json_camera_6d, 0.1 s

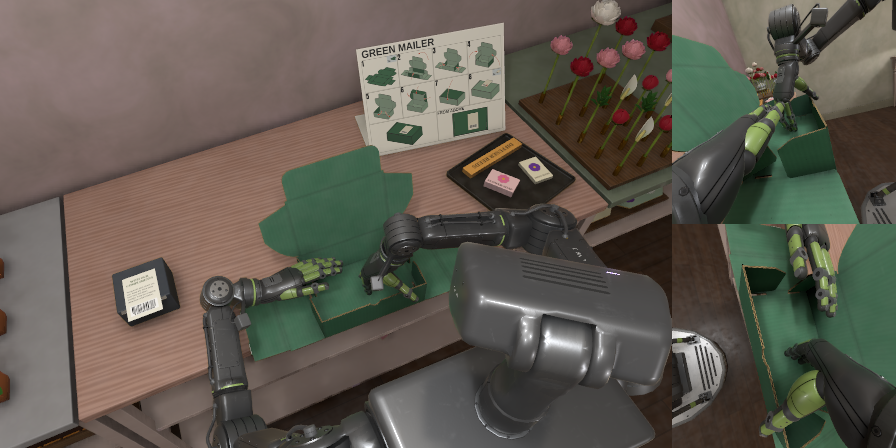R 123 156 1055, 43 68 59, -77 -7 64, 96, tips 15 -13 123, 21 106 124, 4 110 125, -12 107 122, -28 105 102. L -47 181 1059, 64 53 55, -67 74 7, 29, tips 55 -104 75, 27 -143 97, 5 -153 102, -17 -145 97, -39 -123 85. Base. Camera 1806, -6 -60 -80
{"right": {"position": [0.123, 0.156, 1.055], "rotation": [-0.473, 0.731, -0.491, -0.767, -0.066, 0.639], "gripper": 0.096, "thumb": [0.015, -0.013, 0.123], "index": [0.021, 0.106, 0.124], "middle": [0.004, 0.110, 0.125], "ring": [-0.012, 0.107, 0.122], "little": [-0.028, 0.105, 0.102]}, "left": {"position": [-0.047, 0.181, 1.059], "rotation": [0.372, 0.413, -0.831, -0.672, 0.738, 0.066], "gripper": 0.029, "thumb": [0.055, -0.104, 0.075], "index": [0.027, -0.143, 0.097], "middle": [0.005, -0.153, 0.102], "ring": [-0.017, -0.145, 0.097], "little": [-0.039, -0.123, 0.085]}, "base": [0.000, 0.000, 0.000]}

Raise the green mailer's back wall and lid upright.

{"right": {"position": [0.130, 0.169, 1.065], "rotation": [-0.481, 0.718, -0.502, -0.737, -0.021, 0.676], "gripper": 0.089, "thumb": [0.010, 0.000, 0.126], "index": [0.021, 0.106, 0.124], "middle": [0.007, 0.104, 0.128], "ring": [-0.013, 0.106, 0.122], "little": [-0.028, 0.104, 0.103]}, "left": {"position": [-0.041, 0.192, 1.063], "rotation": [0.360, 0.392, -0.847, -0.645, 0.760, 0.077], "gripper": 0.029, "thumb": [0.055, -0.104, 0.074], "index": [0.027, -0.144, 0.096], "middle": [0.004, -0.154, 0.102], "ring": [-0.017, -0.145, 0.097], "little": [-0.040, -0.119, 0.090]}, "base": [0.000, 0.000, 0.000]}
